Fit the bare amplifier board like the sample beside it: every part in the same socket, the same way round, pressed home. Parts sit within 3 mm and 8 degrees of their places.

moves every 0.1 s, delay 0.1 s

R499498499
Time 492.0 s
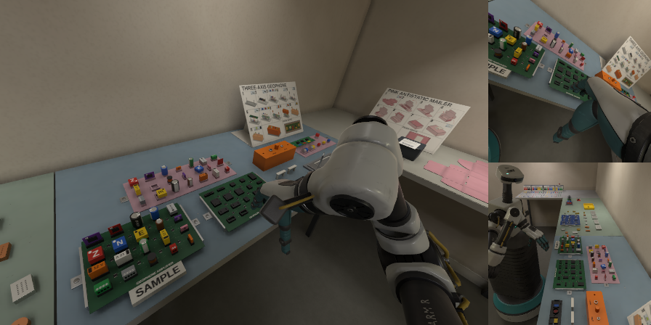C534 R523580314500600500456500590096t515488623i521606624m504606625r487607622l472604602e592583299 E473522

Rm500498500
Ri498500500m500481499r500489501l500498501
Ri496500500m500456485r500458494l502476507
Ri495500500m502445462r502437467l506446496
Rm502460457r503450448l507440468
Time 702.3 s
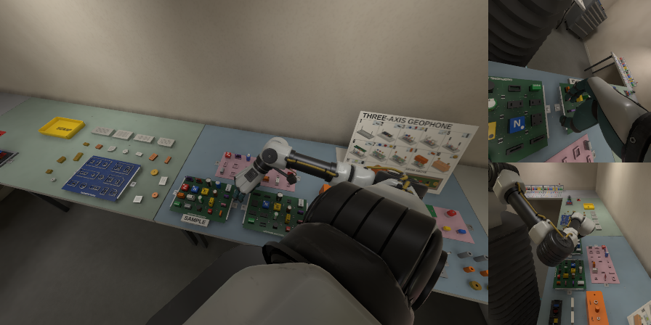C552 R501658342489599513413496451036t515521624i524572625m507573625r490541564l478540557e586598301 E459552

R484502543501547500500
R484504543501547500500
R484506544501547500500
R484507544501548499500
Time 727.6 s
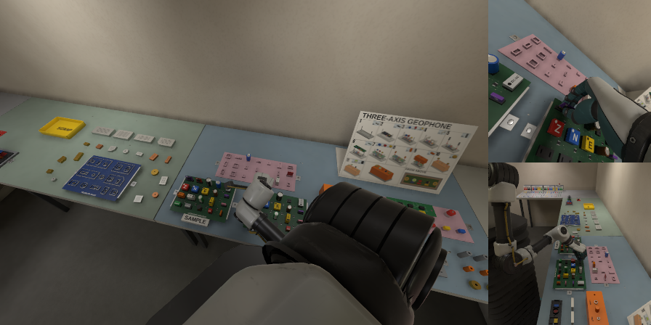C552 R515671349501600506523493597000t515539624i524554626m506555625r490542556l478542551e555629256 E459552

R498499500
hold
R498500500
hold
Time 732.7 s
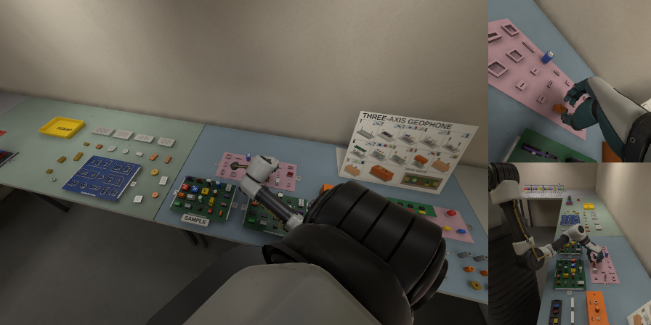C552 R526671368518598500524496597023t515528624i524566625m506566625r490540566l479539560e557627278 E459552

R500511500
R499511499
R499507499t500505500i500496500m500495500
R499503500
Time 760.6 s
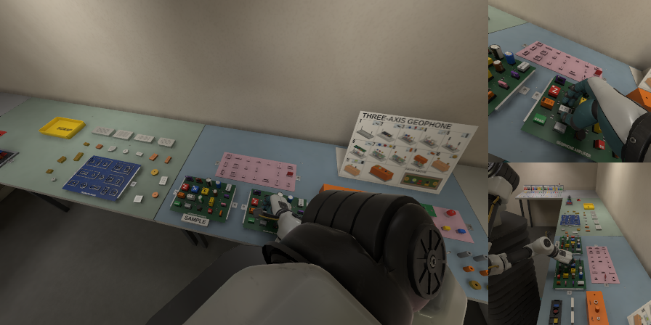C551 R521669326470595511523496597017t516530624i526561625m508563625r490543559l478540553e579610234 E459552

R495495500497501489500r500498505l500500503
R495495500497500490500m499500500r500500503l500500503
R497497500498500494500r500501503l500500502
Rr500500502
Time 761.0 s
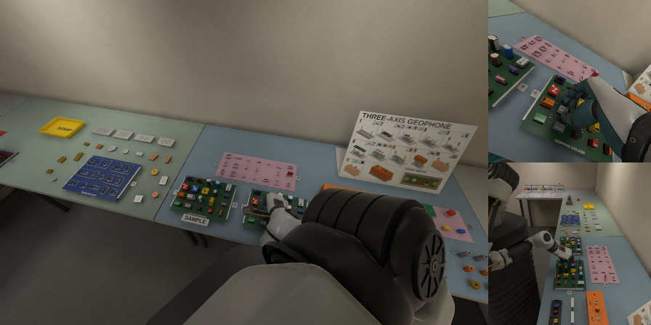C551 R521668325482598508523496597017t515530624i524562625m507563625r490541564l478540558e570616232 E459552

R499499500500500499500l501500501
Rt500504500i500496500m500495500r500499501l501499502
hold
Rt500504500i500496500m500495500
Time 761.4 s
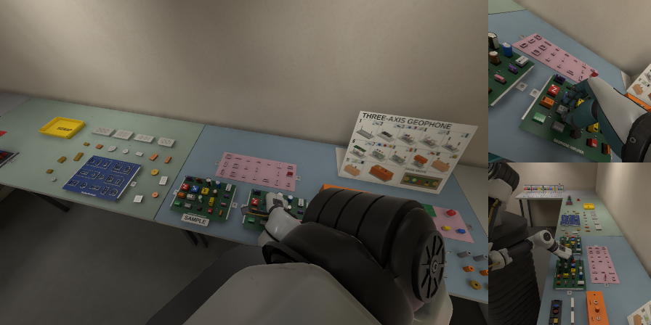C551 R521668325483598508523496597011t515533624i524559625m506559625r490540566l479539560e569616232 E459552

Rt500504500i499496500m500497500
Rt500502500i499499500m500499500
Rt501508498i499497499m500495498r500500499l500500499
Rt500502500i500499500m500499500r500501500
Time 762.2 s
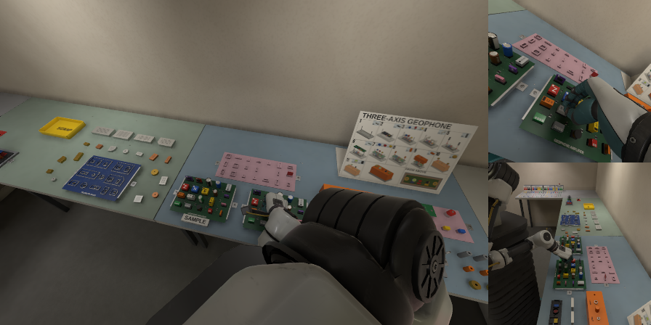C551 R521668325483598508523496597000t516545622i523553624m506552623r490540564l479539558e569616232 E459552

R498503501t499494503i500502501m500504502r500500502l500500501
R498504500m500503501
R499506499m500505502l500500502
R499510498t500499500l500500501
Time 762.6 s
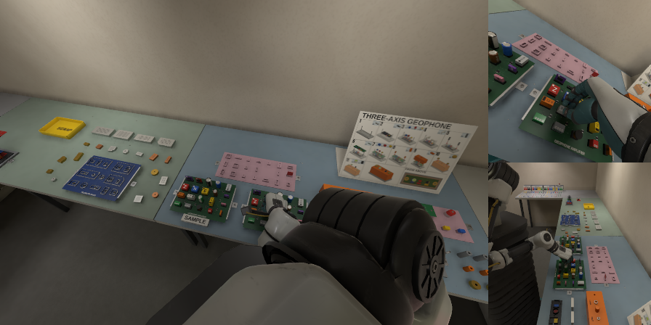C551 R521669326483598508523496597000t515538625i523555625m506552622r490540566l479539559e569616232 E459552

R499512498m501506504
R500514497m501507505
R500515497m501508506
Rm501509507
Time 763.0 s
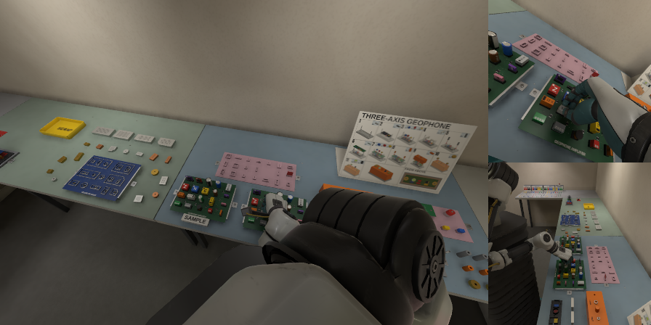C551 R521670327483598510522494597000t515539624i523555625m506552621r490540566l479539560e569616233 E459552

Rt500499500m501510508
Rm501510508
R499513497t500498501m501511509
R499507498t500498501m501512509
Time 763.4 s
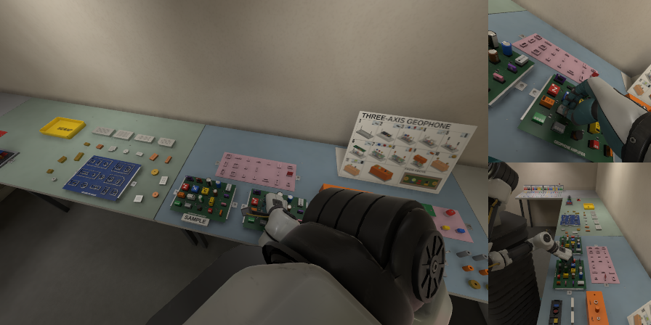C551 R521670327484598509522494597000t515539624i523555625m506552622r490540566l479539560e569616233 E459552

R498501500t500498501m501513509
R498498500t500499500m502514508
R499494501m502515507
R504488508500500499500t500501500m501512505
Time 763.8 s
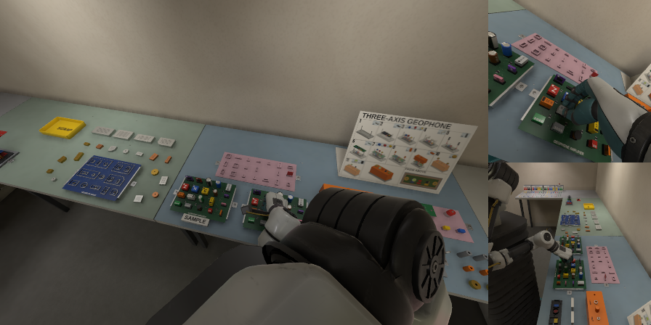C551 R521668326483598508523496597008t515537625i523555625m508564631r490540566l479539560e570616233 E459552

R510481518500500496500m499494496
R517483530499501494500m499490495
R524489540498501492500t500499500i500501500m499493495
R528494546498500490500t500492500i500508500m500504498
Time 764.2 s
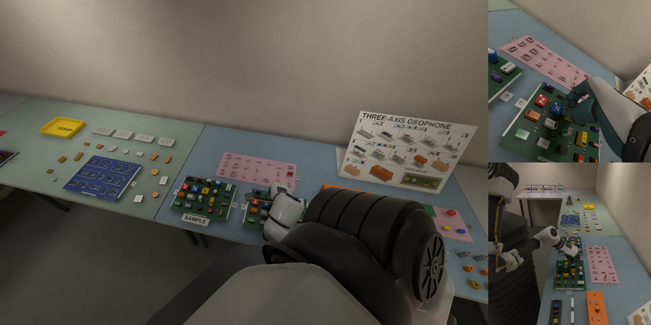C551 R529662338491599506523496597004t515538625i523556625m507557626r490540566l479539560e585612255 E459552

R529497549499501489500m500506499
R529499550499501489500
R529501551499501489500
R529505549499501490500
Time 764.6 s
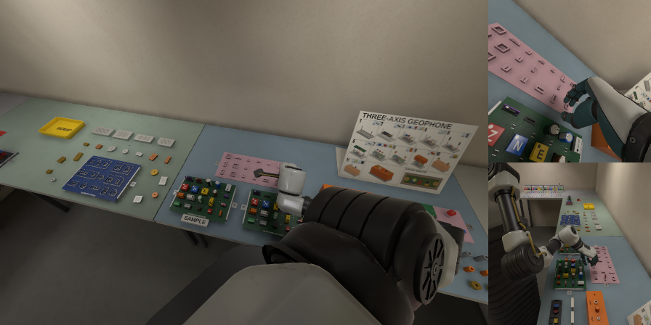C552 R543663359507600504524495597018t515530625i523563625m507563625r490540566l479539560e595598283 E459552

R527509545499500491500
R521513535499500492500
R512516520500500495500
R504514507
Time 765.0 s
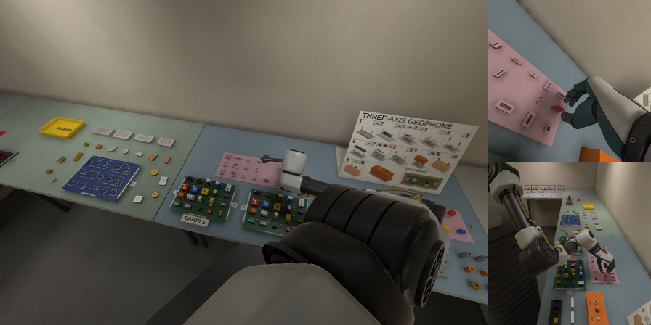C552 R553668374517598502524494597018t515530625i523563625m507563625r490540566l479539560e590602289 E459552

R500506501500500499500
hold
hold
hold
hold
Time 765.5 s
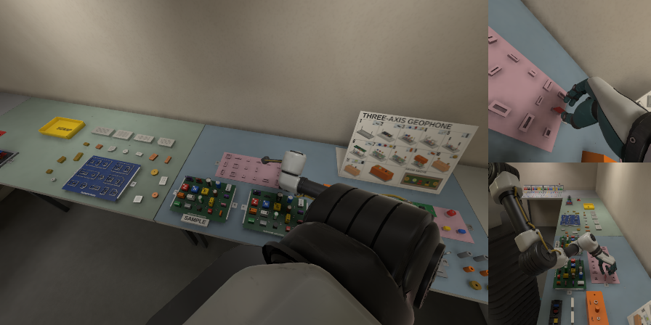C552 R554670375518598502524494597018t515530625i523563625m507563625r490540566l479539560e588604288 E459552

R498508499500499500500
R498515499501498500500
R499514499
R499508500t500507500i500495500m500495500
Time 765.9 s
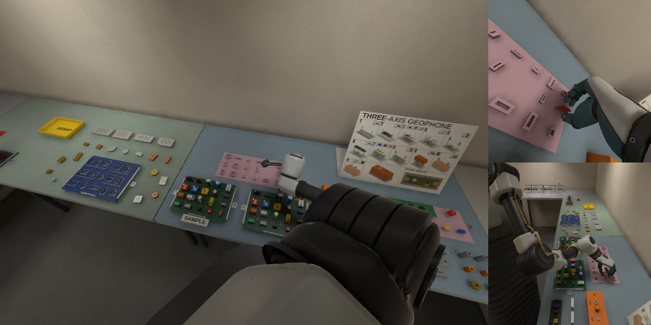C552 R554675375518598503522493597018t515530625i523563625m507563625r490540566l479539560e585608285 E459552

R499503500
R499501500t500507500i500494500m500495500
Rt500506500i500494500m500495500
Rt500506500i500494500m500495500
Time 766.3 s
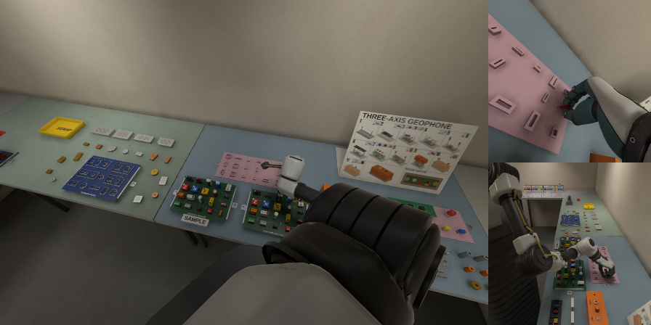C552 R554676375518598503522493597004t515538625i524557626m507557626r490540566l479539560e584609285 E459552

Rt500505500i500494500m500494500
Rt500505498i500498499m500498499
Rt501510496i499497498m499497498r500500498l500500499
Rt501515494i498495497m499496496r500500497l501500497
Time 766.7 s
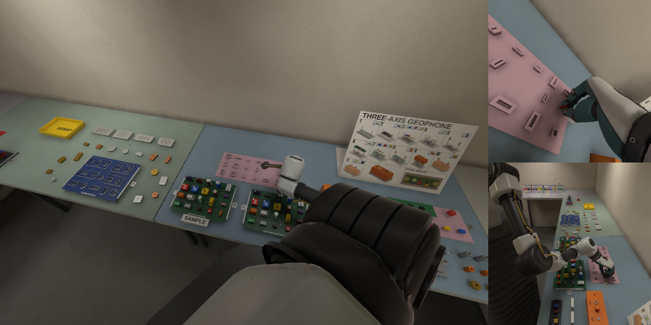C552 R554676375518598503522493597001t515539625i524555626m507555626r490540566l479539559e584609285 E459552

Rm499495497r500500497
Rr500500497l501501497
R499498500t502512496i499493498r500500497
R499497500r500500497l500500498
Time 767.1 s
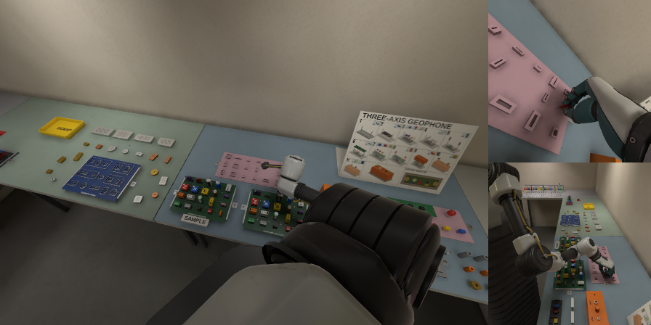C552 R554676375518598503522493597000t515540624i524555626m506556625r490540562l479540556e584609285 E459552

R499493500r500500497l500500498
R497488501500498499500
R487486509500488499500r500501497l500501498
R476486517499477500500
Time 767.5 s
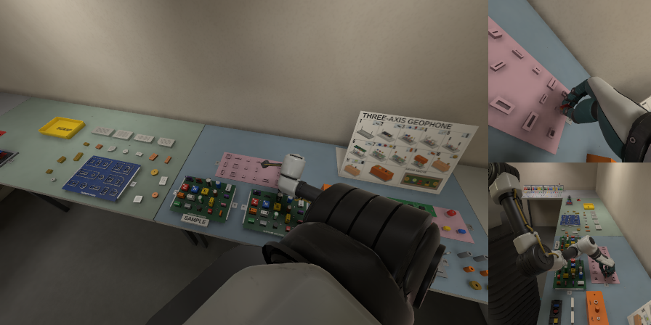C552 R551673377519598504515493599000t515540625i524555626m506556625r490540559l479540553e586607287 E459552

R467488522499466500500
R463491523500458500500r499501499l500501498
R467493518501459500500
R473494512500464501500
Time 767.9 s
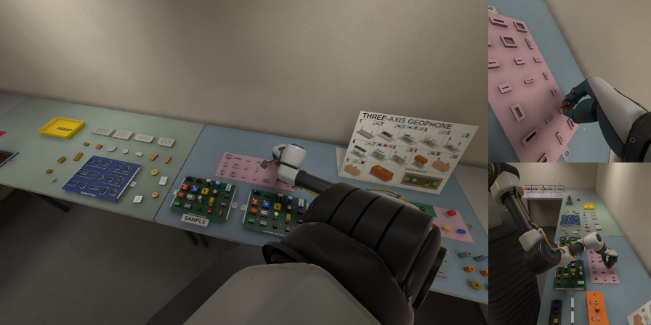C552 R537669386514598513460494591000t515540625i524555626m506556625r490541557l478541551e586604294 E459552

R477495509500466501500i498493497r500502499
R480496505500468500500
R483496501500469500500
R486497498500470500500
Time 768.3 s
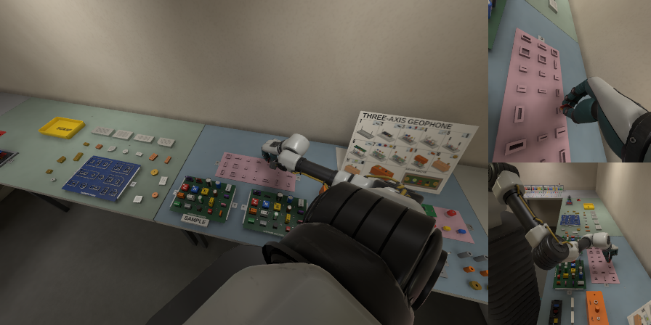C552 R529668388507598517422494562000t515540625i524555626m506556625r490543556l478541551e586599301 E459552

R487497497500470500500
R488497494500469500500
R488496491500468500500
R489496486499465500500
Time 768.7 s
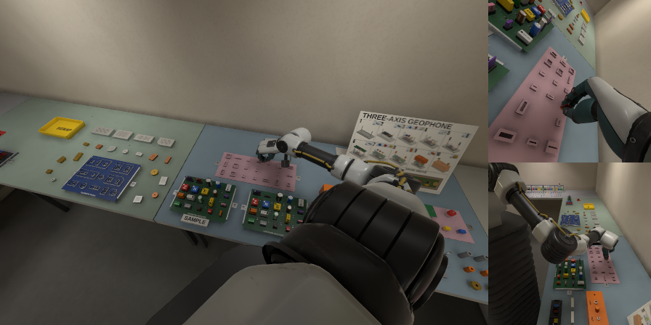C552 R524667387500598519404494527000t515540625i524555626m506555625r490543556l478541551e585596306 E459552

R491497480499460500500
R493497474499456500500
R496498467499453500500
R500499460499452500500
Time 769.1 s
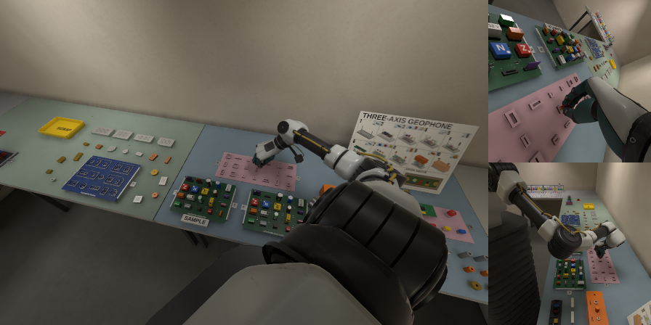C552 R520666376488598514409494459000t515540625i524555626m506555625r490543556l478541551e578598312 E459552

R505500454499453500500
R508501451499455499500
R510502451499459499500
R511505454499465499500
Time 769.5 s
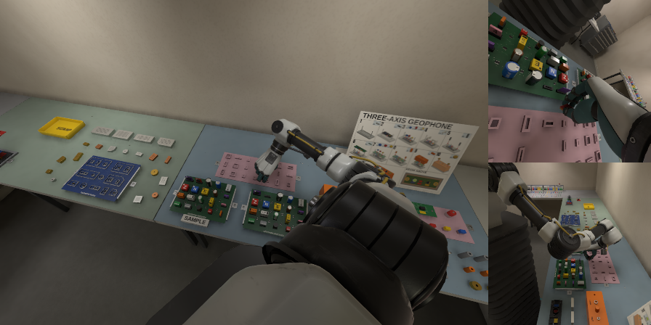C552 R522667359482598505447494415000t515540625i524555626m506555625r490543556l478541551e576600311 E459552

R509509466499475499500
R506509479499485499500
R502505490
hold
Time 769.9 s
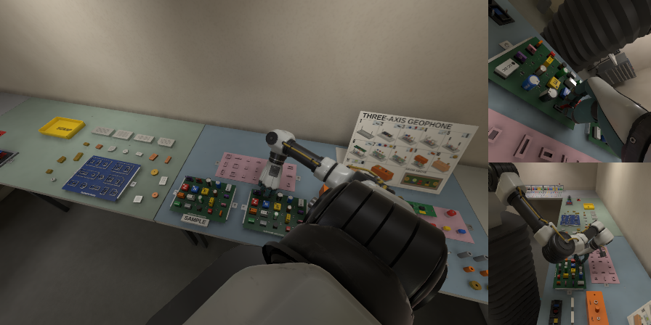C552 R526670346481598498477494403000t515540625i524555626m506555625r490543556l478541551e576605307 E459552

R499499499500500499500
hold
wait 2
R500499499
R500499498
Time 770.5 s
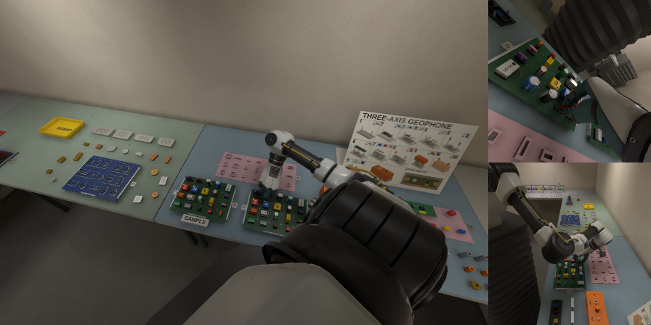C552 R525671346482598498477494403000t515540625i524555626m506555625r490543556l478541551e576605306 E459552

hold
hold
R501500501497500501500
R501501502494500502500
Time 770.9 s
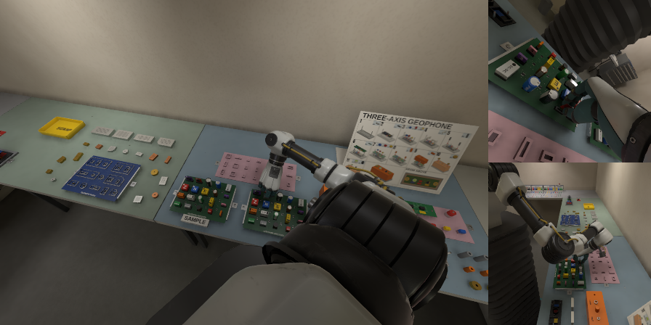C552 R526671346482598498477493403000t515540625i524555626m506555625r490543556l478541551e575605307 E459552

R500500501495500502500
R499500500498500500500
R499502499
R499504499
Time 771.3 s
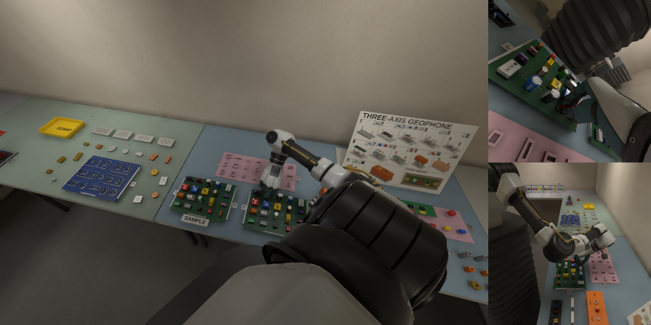C552 R526672346480598492477487404000t515540625i524555626m506555625r490543556l478541551e572607307 E459552

R500503499
hold
hold
hold
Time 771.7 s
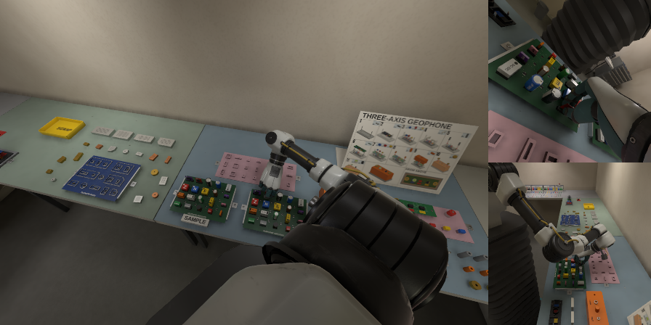C552 R526672346480598492477487403000t515540624i524555626m506555625r490543556l478541551e572607308 E459552

R499504499t503520492i497488495m500491496r500500501l500500501
R499506499t505530485i496483492m499486493
R499508499t505532483i496482491m499485492
R499508499r500500499
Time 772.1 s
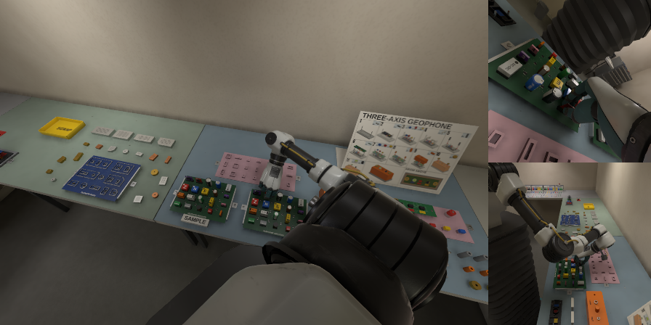C552 R526673346480598492477487403000t514542624i523554625m506555625r490543557l478541551e571608307 E459552

R498509499
R499509499l500500499
Rt505532483i496484493
hold
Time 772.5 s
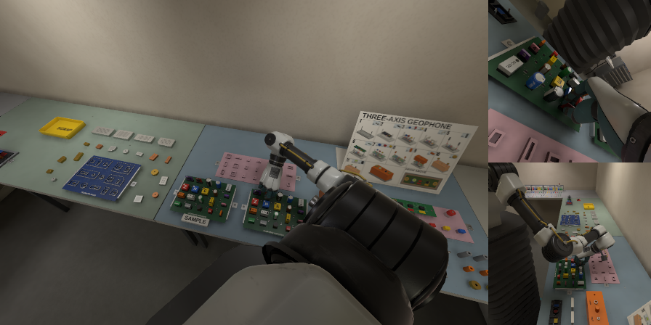C551 R526674347480598492477488403000t515542624i524554625m509555625r490543556l478541551e570609308 E459552

hold
R499504499
R499500499t503524489i498487495m497488494
R499500499t501509497i500495498m498496498
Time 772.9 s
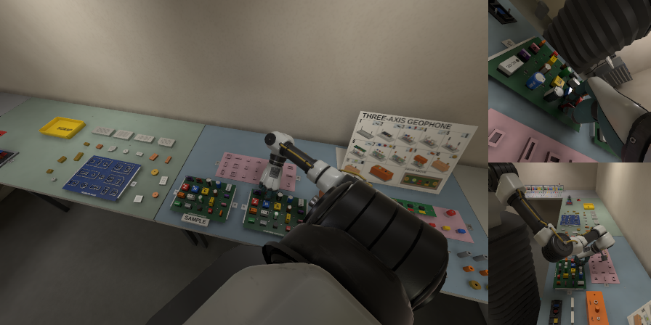C552 R526674347480598492477488403000t515542624i522555625m509555625r490543556l478541551e571608308 E459552

Rt500499500i500501500m500501500
R499500498t500497500i500503500m501503500
Rt500495500i500505500m501504500
Rt500493500i500505500m500505500r500498504l501499504
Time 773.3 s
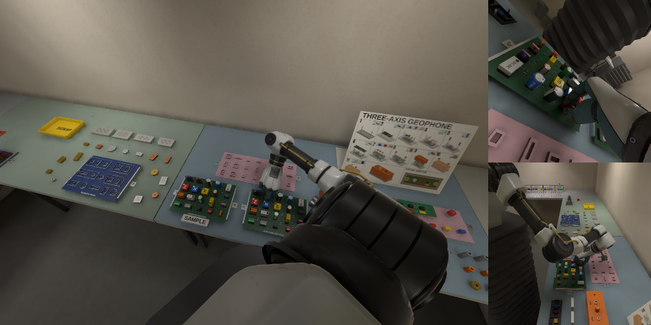C552 R526674346480598492477488403004t514539624i522557626m509558625r490543556l478541551e571608307 E459552

Rt500494500i501503500m499502500r500499504l501499503
Rr500498507l501498505
R500496499t501499500m498499500l500499503
R500485499m498500500r500500503
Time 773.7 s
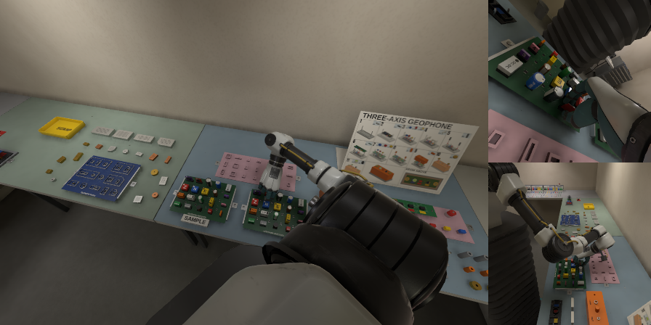C552 R526674346480598492477487404013t514533624i523561626m508561625r490541562l478539555e571608307 E459552

R499471499t500494500i500506500m498506500r500500502l500500502
R498457496501500499500t500482500i500518500m499518500r500500502
R497449489501500498500l501500502
R493451476502500495500t500488500m500511500r500500502l501500502
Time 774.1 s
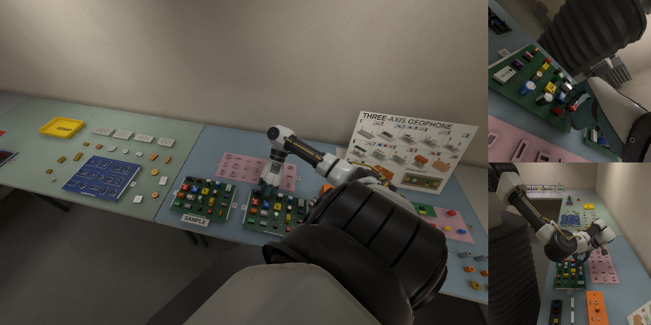C552 R526661345481598493477489403036t515522624i523573626m506573625r490540565l478539558e582594311 E459552

R490460463503500492500r500500501
R487478454503500490500
R487494455503500490500
R489504467503500493500
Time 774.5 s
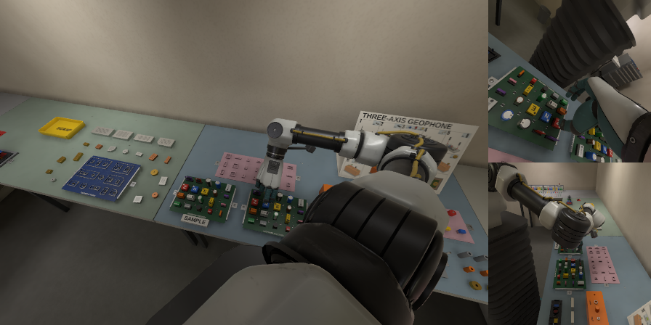C552 R522647329494600498476497403050t515514624i523579626m506579625r490540566l479539559e591579313 E459552

R493509481502500496500
R497507492
R499502498500500499500
R499500500
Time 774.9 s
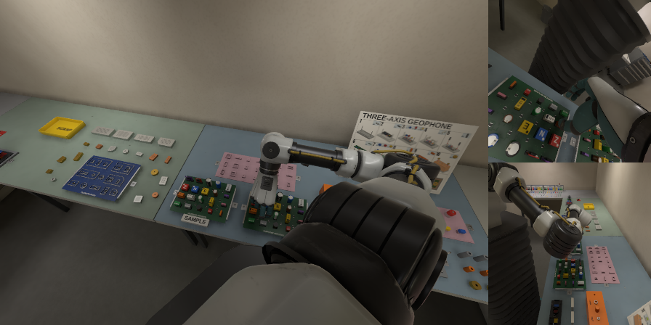C552 R520650322500600501476501403050t515514624i523579626m506579625r490540566l479539559e590587308 E459552

hold
hold
R487500503500511500500t500506500i500495500m500495500
R475501506500524500500
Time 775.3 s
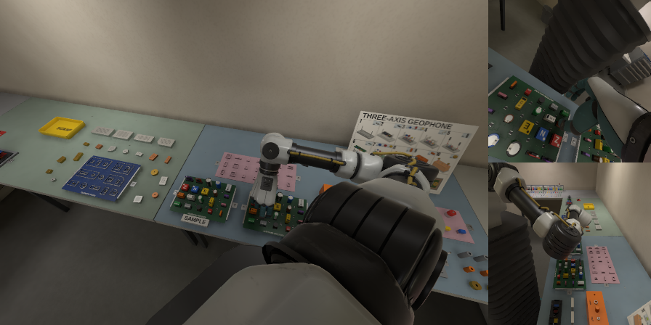C552 R520651322500600500475501403050t515514624i523579626m506579625r490540566l479539559e589589308 E459552

R467502509500536501500t500506500i500495500m500495500
R465503509500544501500t500504500i500495500m500495500
R468504508500549501500t500503500i500494500m500495500
R474504507501550502500t500503500i500494500m500495500
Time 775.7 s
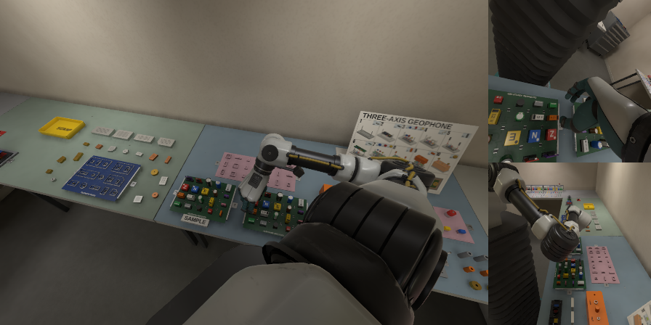C552 R506652325500600500426500433036t515521624i523572626m506572625r490540566l479539559e590591304 E459552

R483503505501547502500t500504500i500494500m500495500
R490503502501543502500t500504500i500494500m500495500
R496503500502542501500t500504500i500494500m500495500
R502504499502542500500t500504500i500494500m500495500
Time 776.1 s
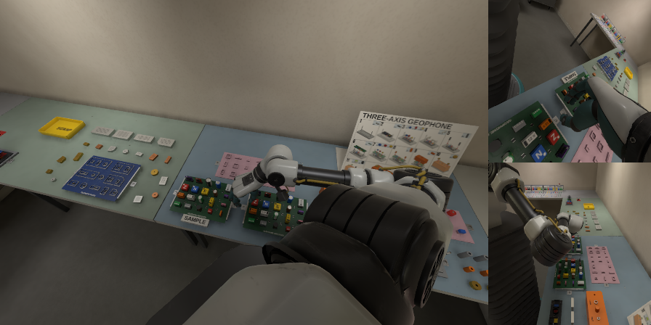C552 R501654328499600501400499495025t515525624i523564626m506565625r490540566l479539559e595594292 E459552

R508504498502543500500t500504500i500494500m500495500
R515505496502545500500t500504500i500495500m500495500
R522505495502547500500t500504500m500495500
R531507494501548499500t500505500m500496500
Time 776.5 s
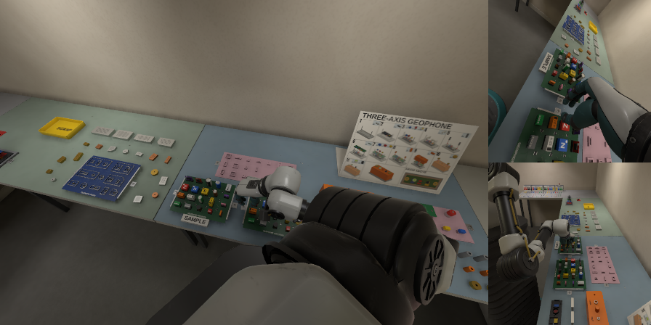C552 R504656327499600503413498549015t515529624i523558626m506560625r490540566l479539559e591606269 E459552

R539508492501549499500t500505500
R545508491502547498500t500505500
R550509490501545498500t500501500i500499500m500499500
R550510489501541498500t500507498i500496499m500496499r500500499l500500499
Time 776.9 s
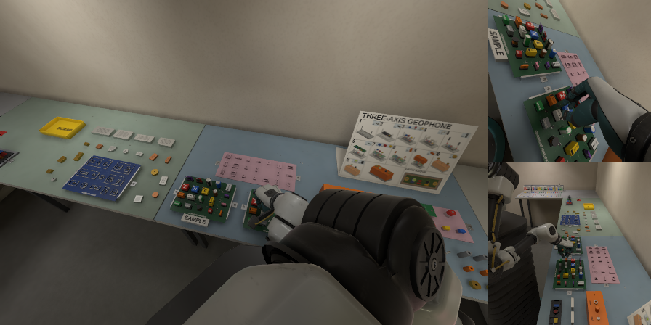C551 R523660324502600504475497597006t515536624i523556626m506556625r490540566l479539559e584608240 E459552

R547512490501535498500t500501500i500499500m500499500r500499500l500500501
R534514493501525498500t500501500i500501500m500501500r500499500
R521514496500515498500r500500501l500500501
R509508498
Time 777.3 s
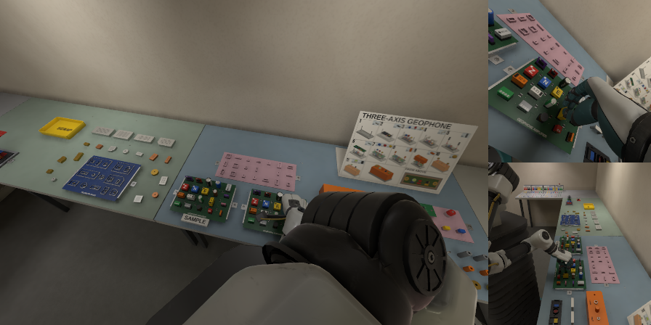C551 R540665321505600503517496598002t515538624i523555626m506555625r490540566l479539560e587604237 E459552

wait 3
Rr500500499
hold
R498499500
hold
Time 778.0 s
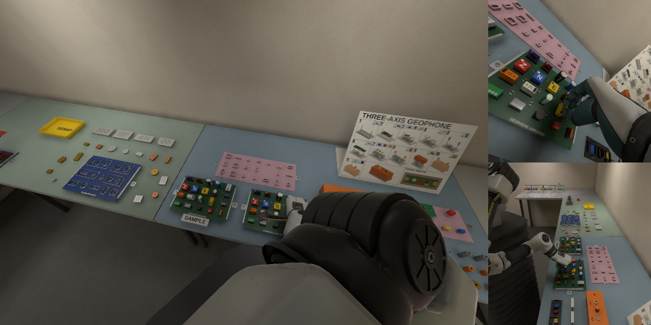C551 R542667320506600502522496597003t515538624i523556626m506556625r490540566l479539560e587604237 E459552

R498499501
hold
R498499500
hold
R498502500
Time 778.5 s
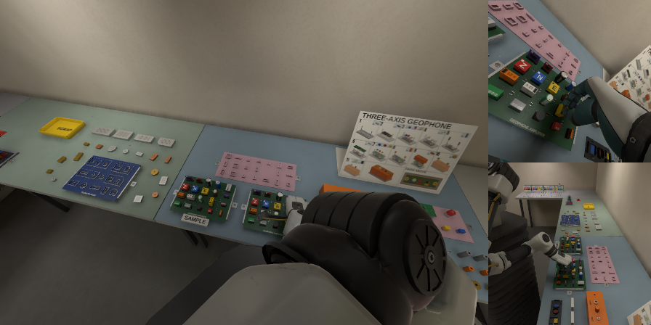C551 R542667320506600502522496597003t515538624i523556626m506556625r490540566l479539560e587604237 E459552

R498504500
R498505500501501500500
R499505499
R501508498
